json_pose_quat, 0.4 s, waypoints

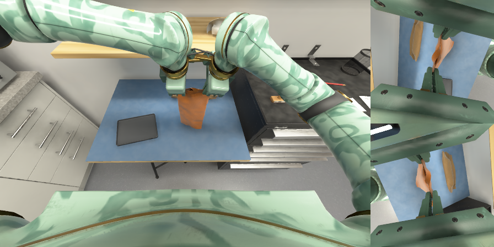R 457 -74 1075, 37 14 -92, 93 -3 37, 5. L 460 14 1074, 37 -8 -93, -93 4 -37, 4. Base. Head 0 58. Camera 128 0 1382, 53 0 -85, 0 -100 0
{"right": {"position": [0.457, -0.074, 1.075], "rotation": [0.081, 0.694, 0.692, 0.184], "gripper": 0.005}, "left": {"position": [0.460, 0.014, 1.074], "rotation": [0.106, -0.673, 0.714, -0.159], "gripper": 0.004}, "base": [0.000, 0.000, 0.000], "head": [-0.001, 1.013]}

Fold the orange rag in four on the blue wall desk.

{"right": {"position": [0.464, -0.074, 1.075], "rotation": [0.081, 0.681, 0.703, 0.188], "gripper": 0.006}, "left": {"position": [0.463, 0.015, 1.074], "rotation": [0.106, -0.687, 0.701, -0.160], "gripper": 0.000}}
